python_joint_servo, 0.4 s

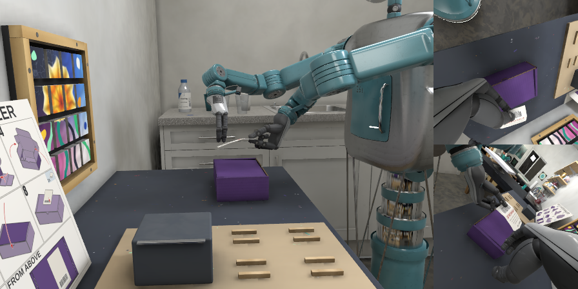R joints 70 32 -54 72 90 -77 -52, 563 -156 128, 1 0 -100, 13 99 0, 38, tips 15 20 124, 21 73 125, 4 73 125. L joints 85 -5 -108 95 29 -105 -57, 499 -5 141, 95 31 2, -3 1 100, 0, tips 15 -41 124, 17 -51 125, 6 -45 63. Torso joints 299. Base. Camera 784 999 322, -17 -97 -18, -98 18 -2
right.servo_j([1.215, 0.552, -0.946, 1.264, 1.565, -1.345, -0.916])
right.gripper.move(0.038)
right.move_thumb(0.015, 0.020, 0.124)
right.move_index(0.021, 0.073, 0.125)
right.move_middle(0.004, 0.073, 0.125)
left.servo_j([1.475, -0.086, -1.888, 1.662, 0.510, -1.831, -0.995])
left.gripper.move(0.000)
left.move_thumb(0.015, -0.041, 0.124)
left.move_index(0.017, -0.051, 0.125)
left.move_middle(0.006, -0.045, 0.063)
torso.move(0.299)
base.move(0.000, 0.000, 0.000)

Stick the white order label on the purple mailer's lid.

right.servo_j([1.216, 0.550, -0.947, 1.262, 1.564, -1.346, -0.916])
left.servo_j([1.475, -0.085, -1.888, 1.662, 0.510, -1.830, -0.995])
left.move_thumb(0.017, -0.053, 0.119)
left.move_index(0.019, -0.038, 0.120)
base.move(0.001, 0.002, -0.001)
